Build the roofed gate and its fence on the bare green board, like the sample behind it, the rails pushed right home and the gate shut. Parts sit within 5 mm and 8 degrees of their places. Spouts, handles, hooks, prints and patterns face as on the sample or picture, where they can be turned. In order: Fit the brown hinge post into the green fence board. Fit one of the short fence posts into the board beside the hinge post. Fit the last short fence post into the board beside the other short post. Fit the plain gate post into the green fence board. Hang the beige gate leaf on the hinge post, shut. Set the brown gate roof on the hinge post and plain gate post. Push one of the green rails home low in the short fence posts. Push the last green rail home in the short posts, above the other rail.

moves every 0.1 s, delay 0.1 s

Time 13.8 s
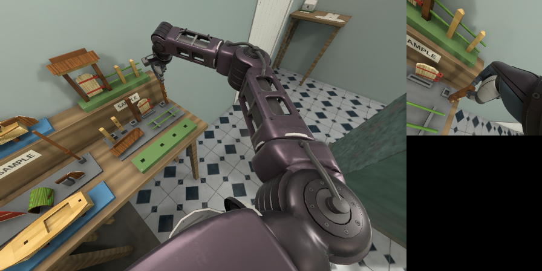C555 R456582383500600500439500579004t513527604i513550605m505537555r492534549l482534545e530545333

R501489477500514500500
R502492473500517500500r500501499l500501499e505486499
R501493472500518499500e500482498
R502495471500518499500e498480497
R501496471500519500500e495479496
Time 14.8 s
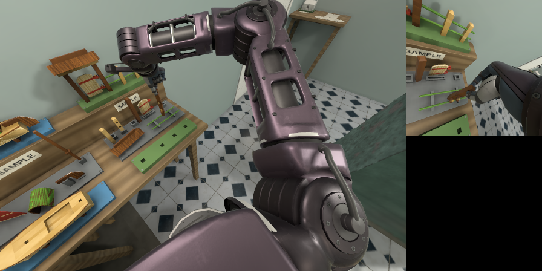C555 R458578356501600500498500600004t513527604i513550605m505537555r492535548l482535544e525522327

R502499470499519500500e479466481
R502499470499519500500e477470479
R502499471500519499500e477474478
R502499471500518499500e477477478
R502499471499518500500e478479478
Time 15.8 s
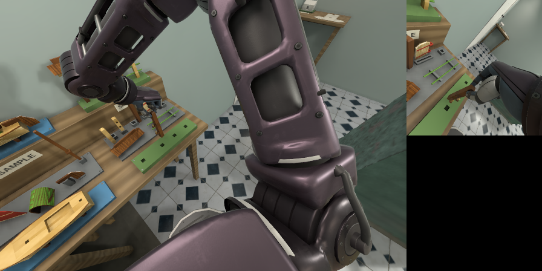C554 R460578326500600499561500580004t513527604i513550605m505537555r492535548l482535544e503499305

R500507483499510500500e487497488
R500508490500506500500
R500507496
R500505499
hold
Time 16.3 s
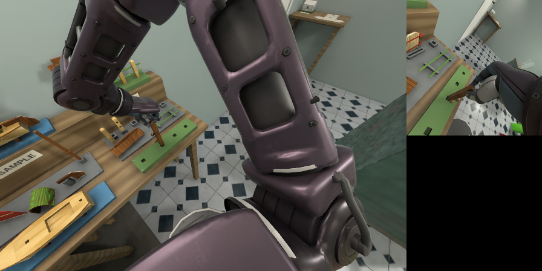C554 R460582322500600499568501573004t513527604i513550605m505537555r492535548l482535544e499499302

hold
R500500499
hold
hold
hold
R500501500
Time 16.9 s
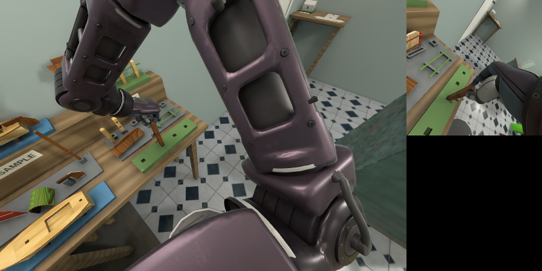C554 R460582322500600499568501573004t513527604i513550605m505537555r492535548l482535544e499499302

R500503500
R500504500
R500504500
R500503499
R499503499
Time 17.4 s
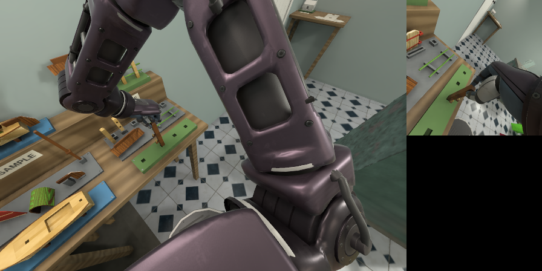C554 R460584322500600499568501573004t513527604i513550605m505537555r492535548l482535544e498500303

R499502499
hold
R500501499t502507498i501495499
hold
Rt501506498i500496499
R500500499t500502499i500498499
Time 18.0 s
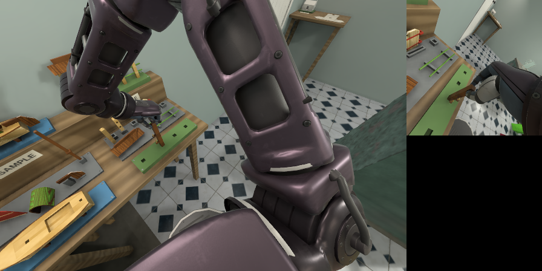C554 R460584322500600499568501573003t513528604i513551605m505537555r492535548l482535544e498500303

R500499499t500498500i500500499
hold
R499498499
R500495499
R500493499t499500500i499502500m500499508r500498507l501498506
R500492499t500506499i500496499m500499507r500498506
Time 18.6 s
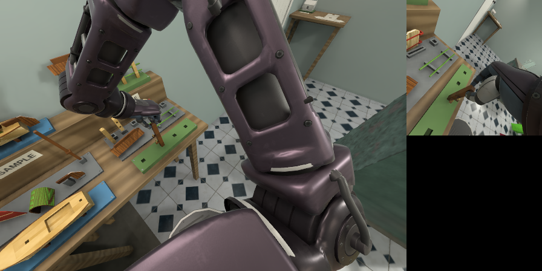C554 R460583322500600499568501573006t513526604i513551604m505537555r492535549l482535544e499499303

R500492499t501513496i502489497m500500503r500500503l500499503
R500492499t502519493i503483493m500500497r500500498l500500498e501494494
R500493499t499498502i499503502m500500502r500500502l500500501e499493492
R500495498501500499500t499496503i499504503m500500503
R500496499t499497503
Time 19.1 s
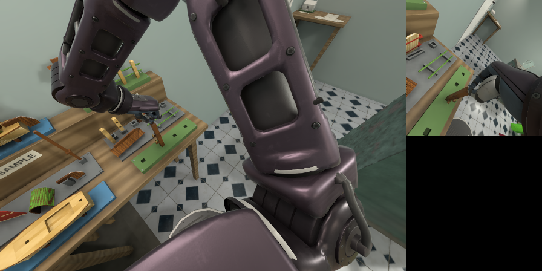C554 R461580322500600499568500573000t513533603i514546604m505536561r492534554l482533548e499497300

R500499499t500503501i500497501
Rt500505500i500496500
R500502499t500505500i501494500
R499503499t501508497i502492497r500500499
R499506499t502516493i503484493m500500498r500500497l500500498
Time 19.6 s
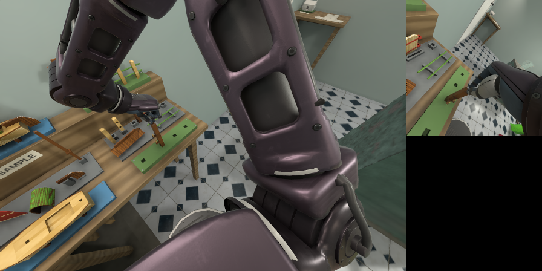C554 R461580322501600500568500573000t513535605i514545606m505536562r492534556l482533550e499497300

R499508499t501510496i501490496m500500497l501500498e499507507
R500510499t500505499i500495499r500500497l501500498
R500514499t502511496i502489496m500500497r500500498l500500498
R500514500t503519492i504482492r500500498l500500498
R499515500m500500497r500500498l500500498e498510508
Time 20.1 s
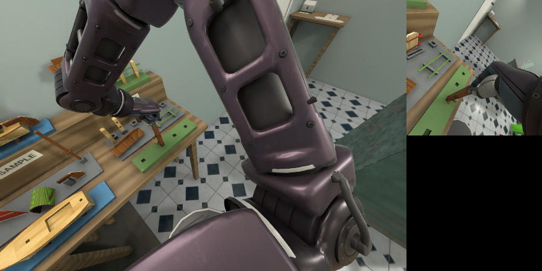C554 R460583323501600500568499573000t512537604i514543606m505536558r492534552l482533547e498499303

Rt502512496i502488495
Rt502508497i502492497m500501498r500501499l500501499
R499508500499500500500m500501500l500501500
Rm500500501r499501501l500500501
Ri501492497m500500502
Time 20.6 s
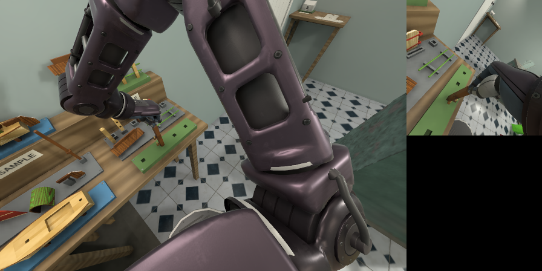C554 R460584323501600500568499573000t512536604i515544606m505537556r492534550l482534545e498501304

R500509500
R500510500m500500501r500500501
R499511500
R499511500
hold
hold
